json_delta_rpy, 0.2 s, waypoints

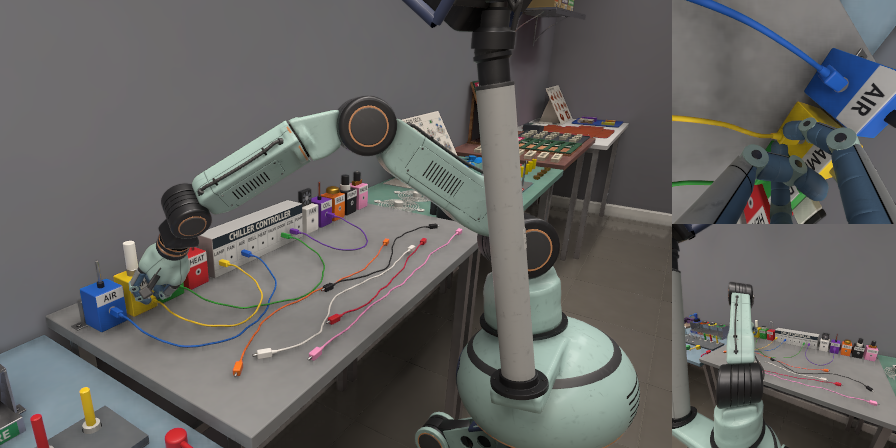R 566 402 864, 53 0 -85, 85 0 53, 18, tips 0 28 101, 12 1 143, -11 1 143. Base. Camera -253 933 1354, 53 -77 -34, -82 -57 1

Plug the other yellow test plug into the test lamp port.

{"arm": {"position": {"x": 6.0, "y": -0.2, "z": -0.9}, "rotation": {"roll": 0.0, "pitch": -0.1, "yaw": 0.0}, "grip": 0.11, "thumb": {"thumb_x": 0.0, "thumb_y": -0.2, "thumb_z": 0.1}, "index": {"index_x": -20.6, "index_y": -0.8, "index_z": -11.7}, "middle": {"middle_x": 20.6, "middle_y": -0.6, "middle_z": -11.3}}, "base": {"forward": 0.1, "left": 0.0, "turn_left": 0.0}}
